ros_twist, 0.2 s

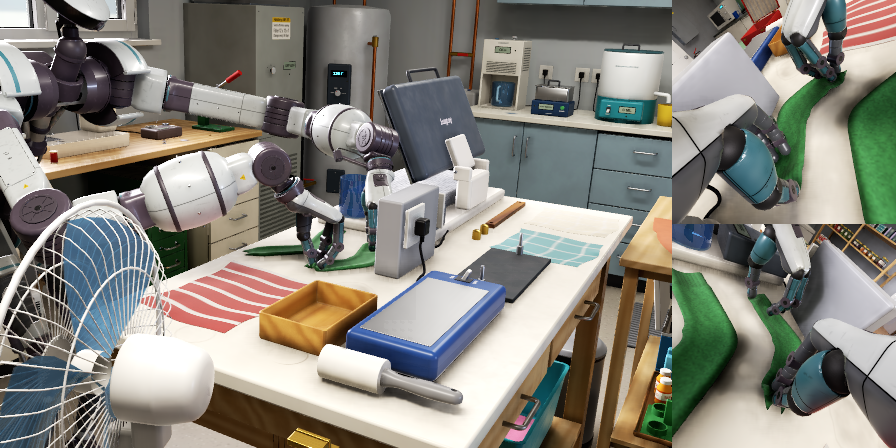R 860 0 901, 1 1 -100, 71 71 1, 0, tips 22 47 154, 31 63 155, 6 60 154. L 903 193 901, 1 -1 -100, -60 80 -2, 37, tips 21 -27 153, 30 -85 154, 6 -84 155. Base. Camera 1574 -1301 1417, -44 85 -28, 88 47 4

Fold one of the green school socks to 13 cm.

right_twist: {linear: {x: 0.000, y: 0.000, z: 0.000}, angular: {x: 0.00, y: 0.00, z: 0.00}}
right_gripper: {position: 0.000}
right_thumb: {thumb_x: 0.000, thumb_y: 0.000, thumb_z: 0.000}
right_index: {index_x: 0.000, index_y: 0.000, index_z: 0.000}
right_middle: {middle_x: 0.000, middle_y: 0.000, middle_z: 0.000}
left_twist: {linear: {x: 0.009, y: -0.010, z: 0.000}, angular: {x: 0.00, y: 0.00, z: 0.00}}
left_gripper: {position: 0.019}
left_thumb: {thumb_x: -0.001, thumb_y: -0.005, thumb_z: 0.001}
left_index: {index_x: 0.000, index_y: 0.013, index_z: 0.000}
left_middle: {middle_x: 0.000, middle_y: 0.015, middle_z: 0.000}
cmd_vel: {linear: {x: 0.000, y: 0.000}, angular: {z: 0.00}}
